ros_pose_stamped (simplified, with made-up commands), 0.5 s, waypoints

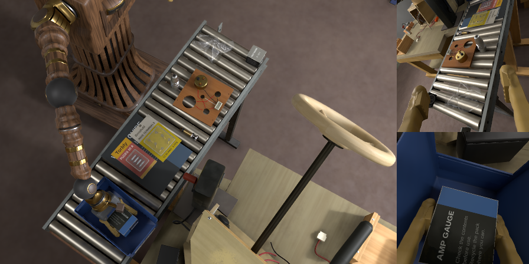R 557 -686 859, 63 -12 -77, -19 -98 -1, 75. L 373 109 1010, 49 -72 -49, -87 -37 -31, 100. Camera 829 -804 2469, -12 31 -95, 89 45 4
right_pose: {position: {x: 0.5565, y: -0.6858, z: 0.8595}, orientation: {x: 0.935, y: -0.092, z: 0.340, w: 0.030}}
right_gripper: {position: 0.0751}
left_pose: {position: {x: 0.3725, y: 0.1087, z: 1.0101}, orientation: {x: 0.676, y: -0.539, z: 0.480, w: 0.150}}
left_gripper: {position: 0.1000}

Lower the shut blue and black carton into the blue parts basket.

right_pose: {position: {x: 0.5560, y: -0.6854, z: 0.8420}, orientation: {x: 0.935, y: -0.091, z: 0.340, w: 0.030}}
right_gripper: {position: 0.0715}
left_pose: {position: {x: 0.3723, y: 0.1090, z: 1.0101}, orientation: {x: 0.676, y: -0.539, z: 0.480, w: 0.150}}
